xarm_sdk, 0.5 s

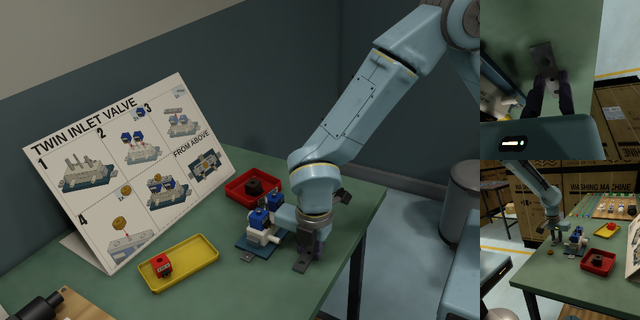R 409 290 14, 0 0 -100, -100 0 0, 24. Base. Camera 160 803 603, 53 -66 -53, -82 -57 -11
arm.set_servo_cartesian([409.4, 289.7, 14.1, 179.7, 0.2, -89.8])
arm.set_gripper_position(278)
base.move(0.0, 0.0, 0.0)

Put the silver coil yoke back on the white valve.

arm.set_servo_cartesian([409.2, 289.8, 43.4, 179.7, 0.2, -89.8])
arm.set_gripper_position(182)
